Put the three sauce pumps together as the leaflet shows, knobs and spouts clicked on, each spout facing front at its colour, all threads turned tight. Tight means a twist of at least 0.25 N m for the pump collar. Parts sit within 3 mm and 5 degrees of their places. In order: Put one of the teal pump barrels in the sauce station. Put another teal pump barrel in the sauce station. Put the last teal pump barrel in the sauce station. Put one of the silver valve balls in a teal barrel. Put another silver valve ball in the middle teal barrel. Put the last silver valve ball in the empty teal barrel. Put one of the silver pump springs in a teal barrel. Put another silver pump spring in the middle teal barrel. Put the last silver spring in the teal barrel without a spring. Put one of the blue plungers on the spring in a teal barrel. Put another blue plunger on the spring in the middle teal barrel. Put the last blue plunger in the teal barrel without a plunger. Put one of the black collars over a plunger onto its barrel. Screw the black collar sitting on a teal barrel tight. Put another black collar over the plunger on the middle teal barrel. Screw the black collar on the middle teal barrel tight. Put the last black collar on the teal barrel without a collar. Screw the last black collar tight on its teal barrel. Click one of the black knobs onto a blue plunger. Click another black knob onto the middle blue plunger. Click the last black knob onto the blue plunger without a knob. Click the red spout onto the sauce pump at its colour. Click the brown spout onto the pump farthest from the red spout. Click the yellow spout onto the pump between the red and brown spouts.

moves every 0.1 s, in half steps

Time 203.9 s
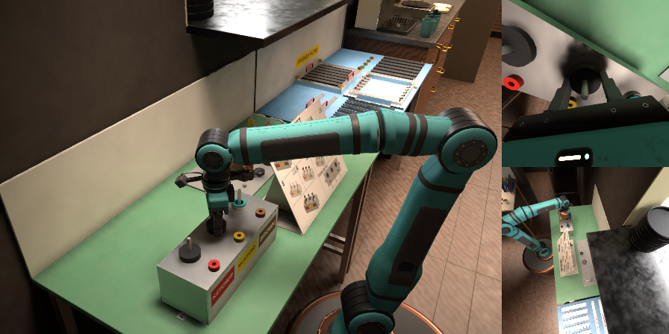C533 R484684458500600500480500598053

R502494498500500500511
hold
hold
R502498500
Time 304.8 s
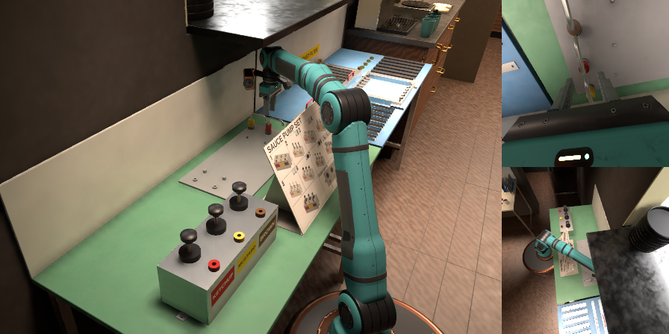C533 R527691648500600499450499413044

hold
hold
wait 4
R500496496
hold
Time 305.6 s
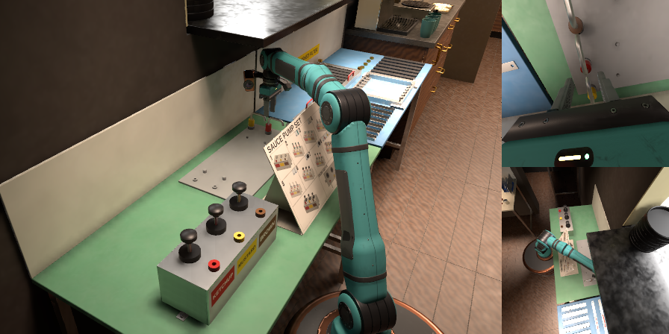C533 R527693648500600500451500413044

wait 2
R501496497
hold
R501498497
R501512497
R501530497
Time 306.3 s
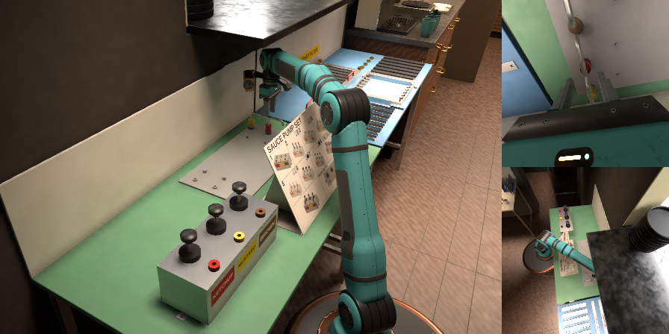C533 R527693648500600500451500413044

R501552497
R501566497
R501570497
R501562497
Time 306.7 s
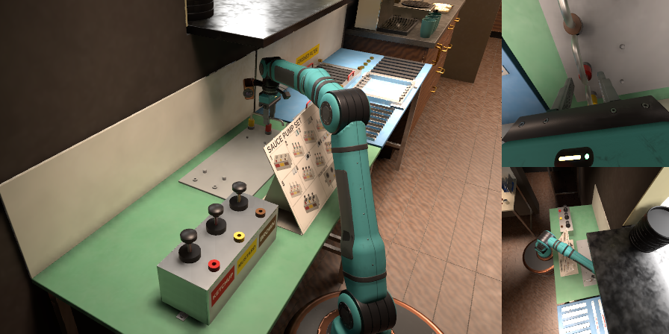C533 R527703648500600500451500413044

R501548497
R501530497
R501516497
hold
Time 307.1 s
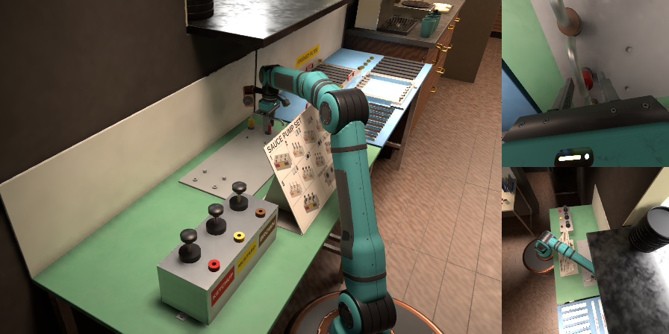C533 R527710648500600500451500413044

hold
R501498497501500502460
R501498497501500502460
R501496497500500500466
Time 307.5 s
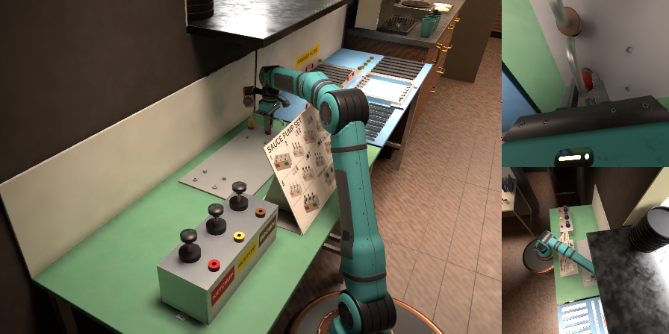C533 R527710648500600500451500413025

R501496497
hold
hold
R501480497
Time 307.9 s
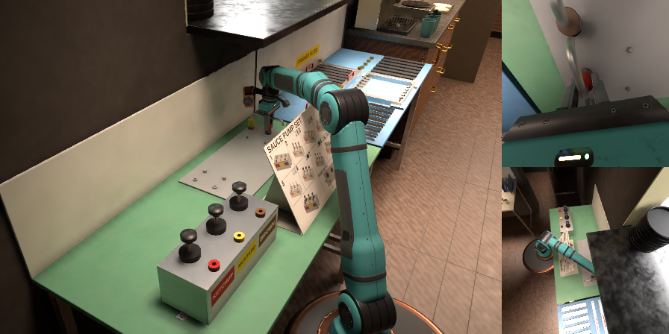C533 R527710648500600500451500413024

R500464496
R498448485
R493440469
R483436440500498500500
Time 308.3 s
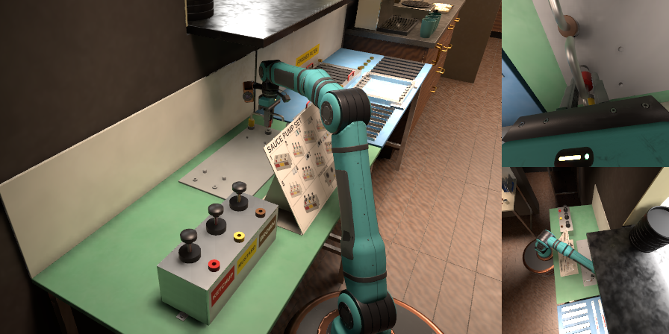C533 R526703645500600500451500413024

R472434410
R463438385500496500500
R460440371
R458446365499496498500
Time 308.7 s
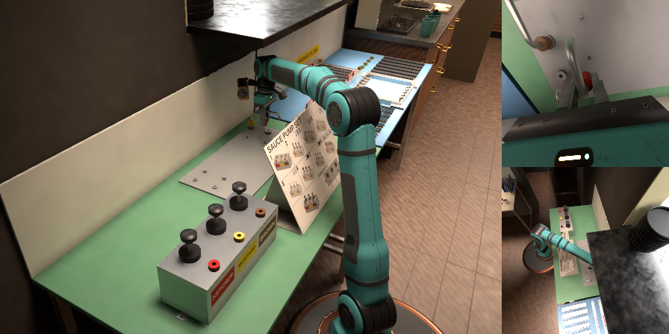C533 R520693628500600500452500412024

R458450363
R456454362
R456454359498498501500
R456456358498496501500
